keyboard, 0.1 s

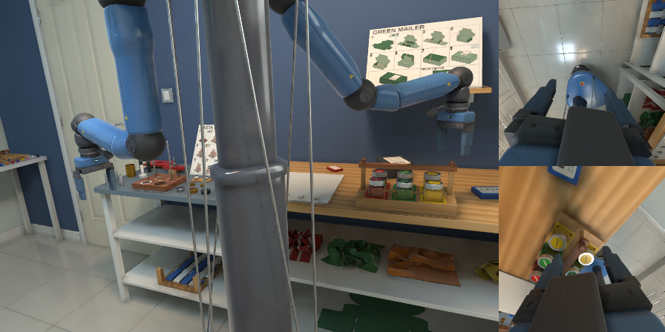R 646 285 1099, 0 100 0, 34 0 -94, 77. L -530 339 1084, 0 100 0, 63 0 78, 94. Base. Camera 1284, -2 26 97, 100 7 0

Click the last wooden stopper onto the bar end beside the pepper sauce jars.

R> r15 z17
